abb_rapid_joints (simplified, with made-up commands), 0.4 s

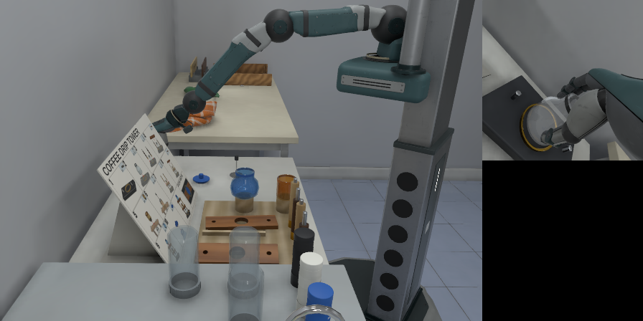R joints -37 85 53 -8 -7, 656 466 84, 21 7 -97, 71 67 20, 61, tips 15 6 125, 24 81 125, 6 83 126. Torso joints 753. Base. Camera -367 1358 600, 54 -75 -37, -81 -59 2
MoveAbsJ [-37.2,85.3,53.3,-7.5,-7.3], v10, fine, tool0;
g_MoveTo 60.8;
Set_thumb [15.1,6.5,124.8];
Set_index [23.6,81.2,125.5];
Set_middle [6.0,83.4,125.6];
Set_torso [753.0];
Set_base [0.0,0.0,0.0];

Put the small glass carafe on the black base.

MoveAbsJ [-37.3,87.1,51.5,-7.5,-7.3], v30, fine, tool0;
g_MoveTo 46.0;
Set_thumb [15.3,28.6,123.0];
Set_index [22.7,71.7,125.1];
Set_middle [6.0,69.6,123.0];
